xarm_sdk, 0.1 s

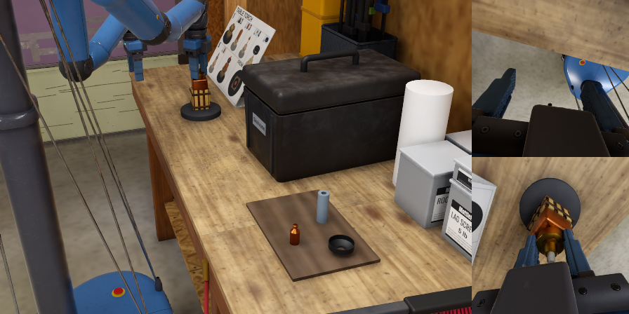R 460 256 147, 0 0 -100, -80 -59 0, 37. L 281 422 122, 1 1 -100, 0 -100 -1, 94. Base. Camera -49 -1381 728, 32 82 -47, 93 -37 -1
right.set_servo_cartesian([459.7, 255.8, 147.2, 180.0, 0.0, -53.5])
right.set_gripper_position(334)
left.set_servo_cartesian([280.6, 422.4, 121.6, -179.2, -0.8, -0.1])
left.set_gripper_position(850)
base.move(0.0, 0.0, 0.0)

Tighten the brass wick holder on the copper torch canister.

right.set_servo_cartesian([459.9, 255.9, 145.8, 180.0, 0.0, -53.7])
right.set_gripper_position(241)
left.set_servo_cartesian([280.7, 422.3, 121.6, -179.2, -0.8, -0.1])
base.move(0.0, -0.1, 0.0)
